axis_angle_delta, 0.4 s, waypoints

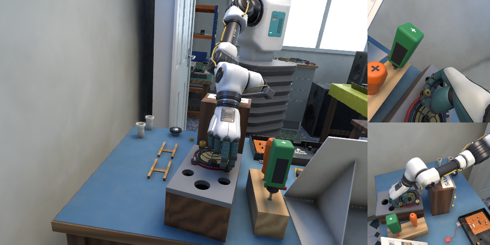R 544 -584 135, 0 0 -100, 81 -59 -1, 13, tips 19 34 123, 24 63 125, 5 62 124, -10 43 56, -22 42 51. Base. Camera 986 -962 456, -82 45 -36, 46 89 7

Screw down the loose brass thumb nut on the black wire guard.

position: 0.1 -0.1 0.1; rotation: 0.00 -0.01 1.00 27.1; gripper: 1.4; thumb: -0.5 -0.2 0.1; index: 0.0 -0.1 0.0; middle: 0.0 0.0 0.0; ring: 0.0 0.0 0.0; little: 0.1 -0.1 0.0
base: 0.0 0.0 0.0
